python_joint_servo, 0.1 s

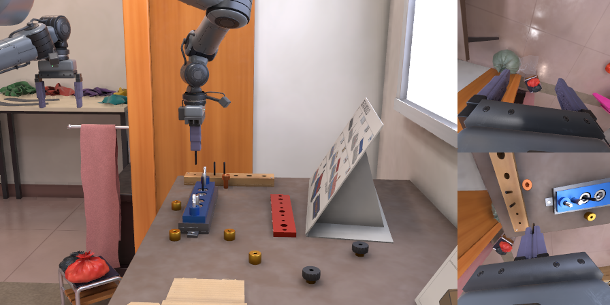R joints 45 66 -67 87 -69 -16 20, 419 -460 128, 1 0 -100, -100 10 -1, 5. L joints 26 -13 -43 86 21 -115 24, 457 -76 249, 0 0 -100, 0 100 0, 94. Torso joints 559. Base. Camera -973 -480 466, 97 -5 -25, -5 -100 0
right.servo_j([0.790, 1.153, -1.177, 1.520, -1.210, -0.275, 0.352])
right.gripper.move(0.005)
left.servo_j([0.459, -0.224, -0.746, 1.500, 0.372, -2.011, 0.421])
left.gripper.move(0.094)
torso.move(0.559)
base.move(0.000, 0.000, 0.000)

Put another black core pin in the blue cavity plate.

right.servo_j([0.751, 1.274, -1.177, 1.692, -1.198, -0.267, 0.272])
right.gripper.move(0.000)
